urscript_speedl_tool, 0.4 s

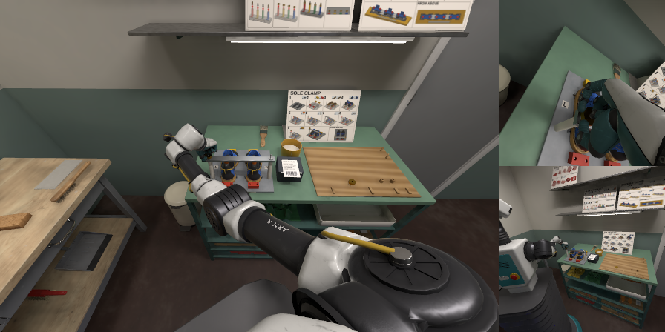R -194 561 611, 0 100 1, 18 -1 98, 2, tips 11 34 107, 24 58 106, 7 45 69, -10 42 62, -22 41 56. Base. Head -30 45. Camera 710, 0 71 71, 100 0 0

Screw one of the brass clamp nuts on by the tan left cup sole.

speedl(in_tool([0.000, 0.001, 0.000, 0.00, 0.00, 0.00]), a=5)
rq_move(224)
set_thumb([-0.016, -0.024, 0.004])
set_index([0.011, 0.025, 0.006])
set_middle([0.000, 0.000, 0.000])
set_ring([0.000, 0.000, 0.000])
set_little([0.000, 0.000, 0.000])
set_base([0.000, 0.000, 0.000])
set_head([0.00, 0.00])
